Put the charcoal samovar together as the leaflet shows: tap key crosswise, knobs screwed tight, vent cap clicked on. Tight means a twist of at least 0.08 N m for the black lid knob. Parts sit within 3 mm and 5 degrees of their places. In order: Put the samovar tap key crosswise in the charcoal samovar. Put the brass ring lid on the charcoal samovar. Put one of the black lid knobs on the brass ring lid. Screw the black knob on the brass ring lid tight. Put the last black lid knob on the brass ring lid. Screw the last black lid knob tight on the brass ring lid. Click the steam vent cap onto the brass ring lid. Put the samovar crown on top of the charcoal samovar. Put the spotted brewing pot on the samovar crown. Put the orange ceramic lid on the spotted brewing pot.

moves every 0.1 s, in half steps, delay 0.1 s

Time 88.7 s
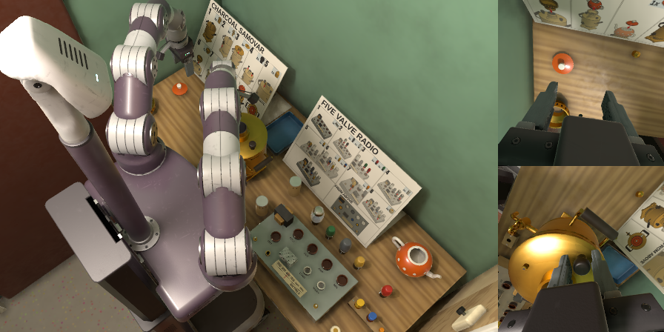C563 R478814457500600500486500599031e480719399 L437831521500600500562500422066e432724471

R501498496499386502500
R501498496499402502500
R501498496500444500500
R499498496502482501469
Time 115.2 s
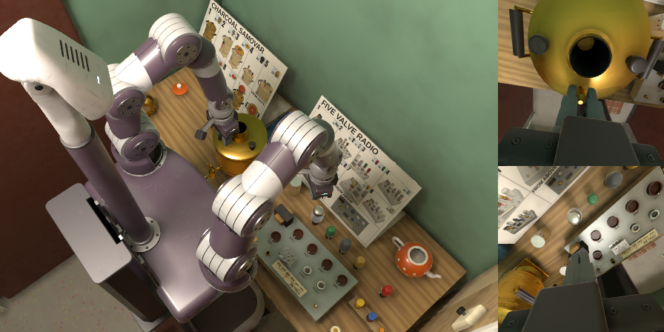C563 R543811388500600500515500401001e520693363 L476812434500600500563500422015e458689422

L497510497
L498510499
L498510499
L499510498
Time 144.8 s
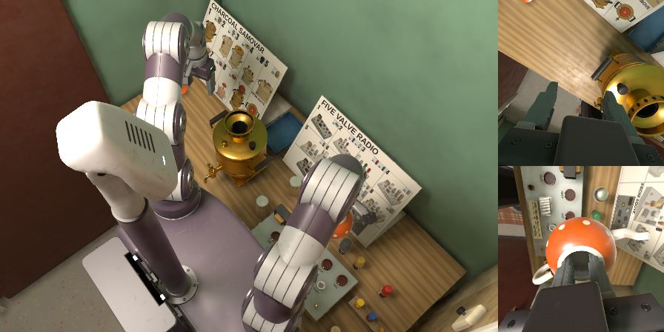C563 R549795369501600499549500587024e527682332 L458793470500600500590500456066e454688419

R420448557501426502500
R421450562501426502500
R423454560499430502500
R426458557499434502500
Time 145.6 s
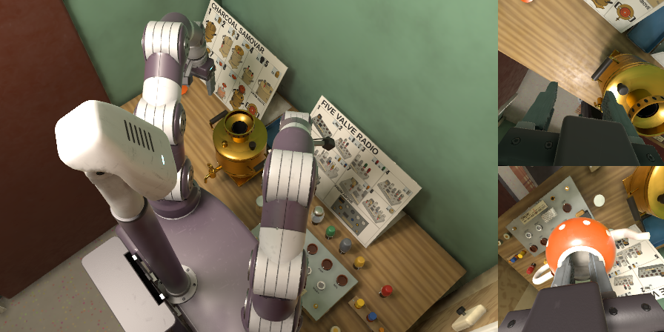C563 R521779390501600499465501594024e513680336 L458793470500600500590500456066e454688419

hold
hold
hold
hold
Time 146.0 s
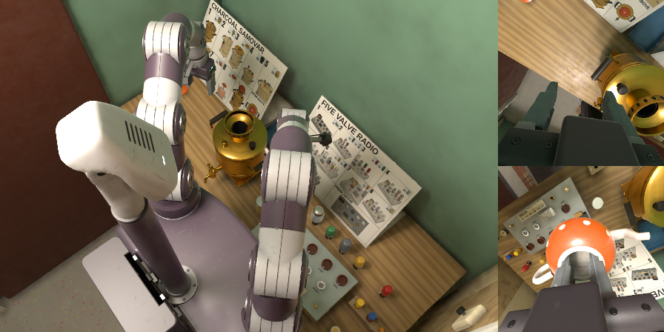C563 R521779390500600499464501593024e514680336 L458793470500600500590500456066e454688419

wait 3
B500502500
B500503500
B500505500
B500506500
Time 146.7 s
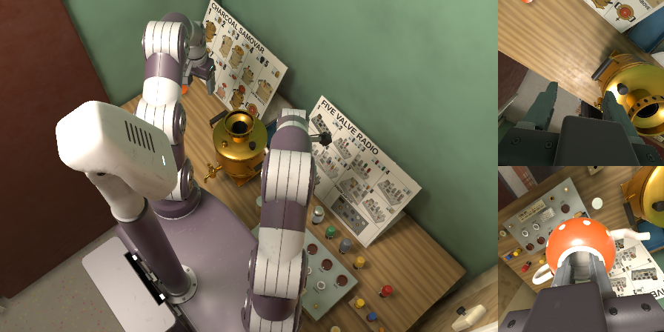C563 R520779391500600499464501593024e513680337 L458793471500600500590500456066e453688420

B500508500
B500509500
B500510500
B500510500
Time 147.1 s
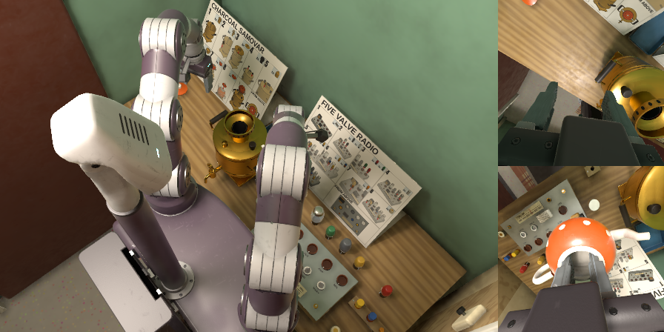C563 R518779394500600499464501593024e511680340 L455793474500600500590500456066e451688423

B500510500
B500511500
B500511500
B500510500
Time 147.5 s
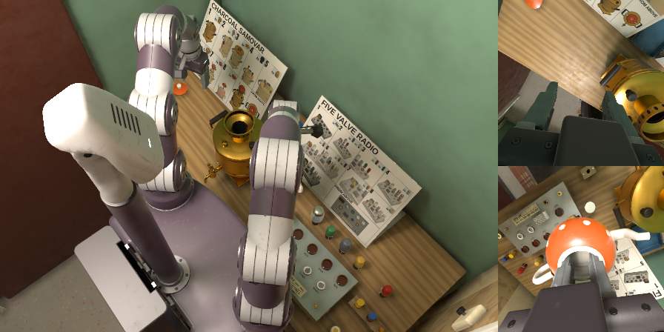C563 R515779397500600499464501593024e508680343 L453793477500600500590500456066e448688426

B500509500
B500509500
B500508500
B500506500
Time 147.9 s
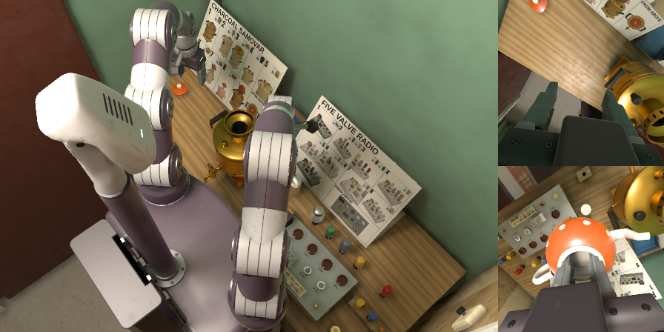C563 R513779400500600499464501593024e506680346 L450793480500600500590500456066e446688429

B500504500
B500503500
hold
B500501500
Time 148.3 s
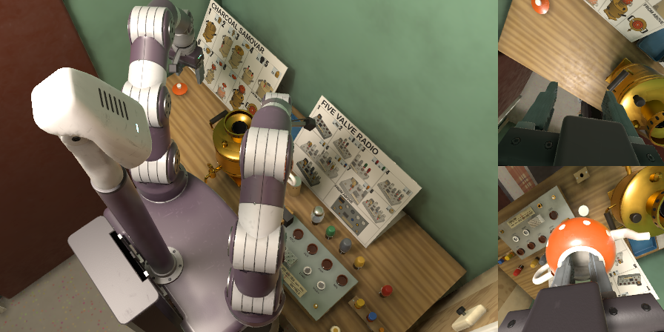C563 R512779402500600499464501593024e505680347 L449793481500600500590500456066e445688430

B500502500
B500504500
B500505500
B500506500
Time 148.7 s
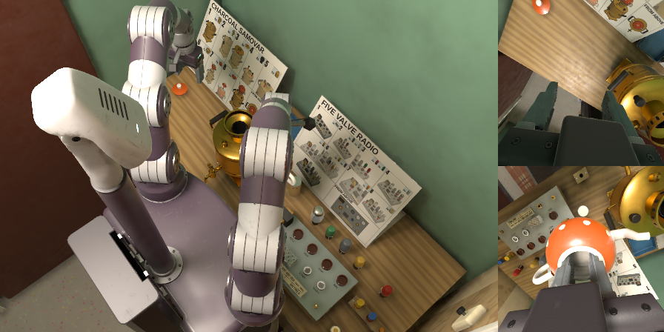C563 R511779402500600499464501593024e504680348 L449793482500600500590500456066e444688431

B500508500
B500509500
B500510500
B500510501
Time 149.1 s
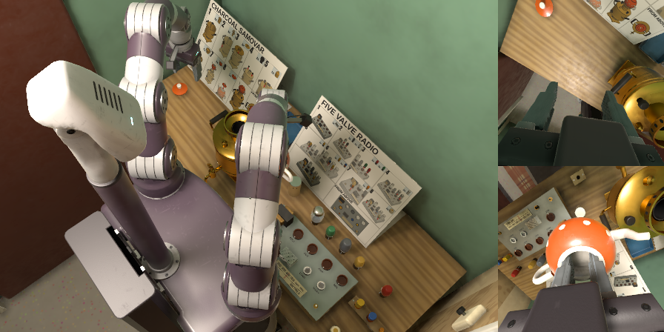C563 R509779405500600499464501593024e502680351 L447793485500600500590500456066e442688434

B500510500
B500510500
B500511500
B500510500
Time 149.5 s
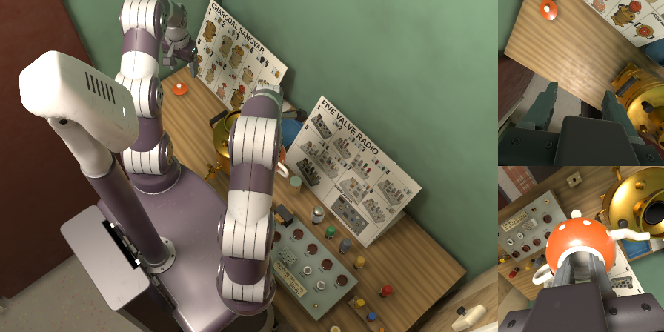C563 R506779408500600499464501593024e499680354 L444793488500600500590500456066e439688437

B500509500
B500508500
B500507500
B500505500
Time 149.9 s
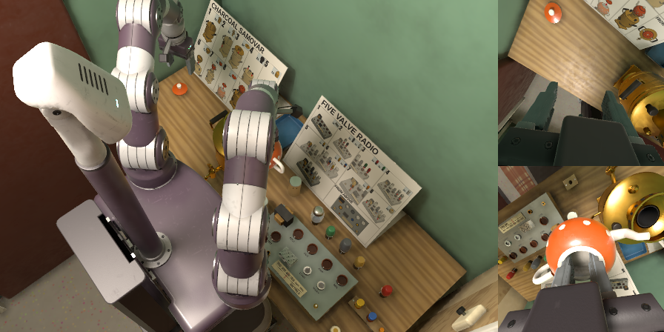C563 R504779411500600499464501593024e497680357 L441793491500600500590500456066e437688440

B500504500
hold
hold
B500501500
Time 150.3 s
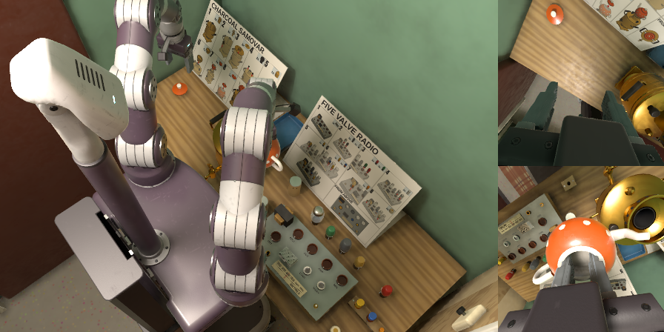C563 R503779412500600499464501593024e496680358 L441793492500600500590500456066e436688441

B500503500
B500505500
B500506500
B500508500
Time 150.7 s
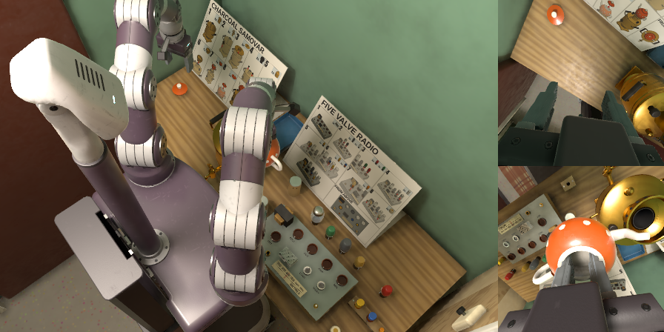C563 R503779413500600499464501593024e495680359 L440793493500600500590500456066e435688442

B500509500
B500510500
B499510501
B499510501
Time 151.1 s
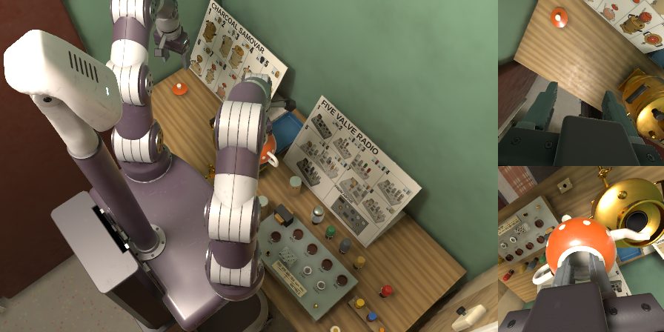C563 R500779417500600499464501593025e492680362 L437793496500600500590500456066e432688445

B500510500
B500511500
B500510500
B500509500
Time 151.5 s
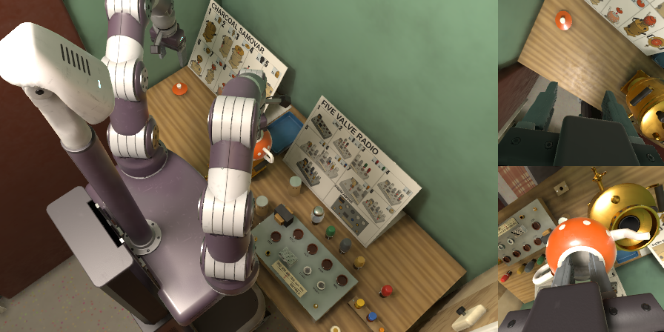C563 R497779420500600499463501593025e490680366 L434793499500600500590500456066e430688449

B500508500
B500507500
B500505500
B500504500
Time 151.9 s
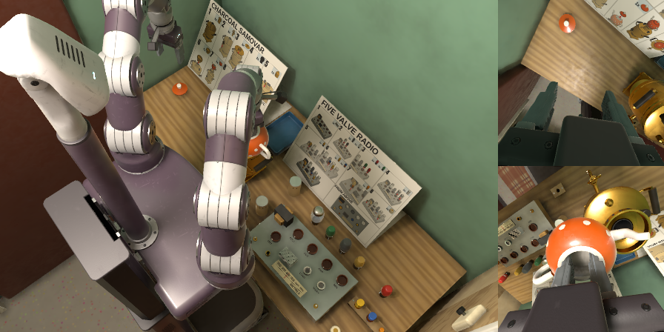C563 R495779422500600499464501593025e488680368 L432793502500600500590500456066e428688451

hold
B500501500
B500503500
B500506500
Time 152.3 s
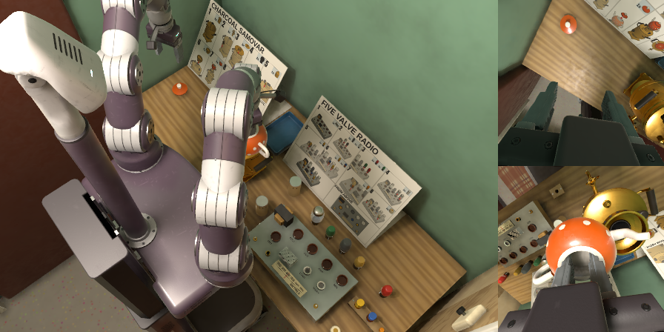C563 R495779423500600499463501593025e487680369 L432793503500600500590500456066e427688452

B500508500
B500508500
B500508500
B500508500
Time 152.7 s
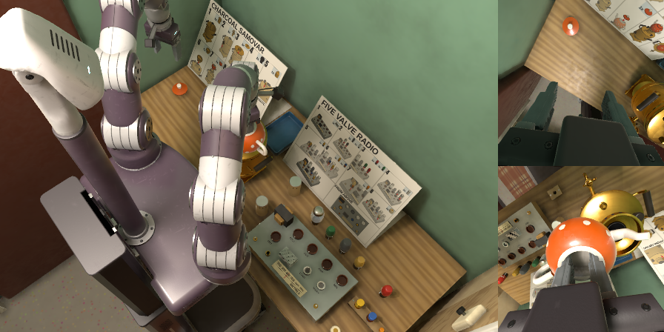C563 R492779426500600499464501593025e485680371 L430793505500600500590500456066e425688454

B500505500
hold
hold
R502498494
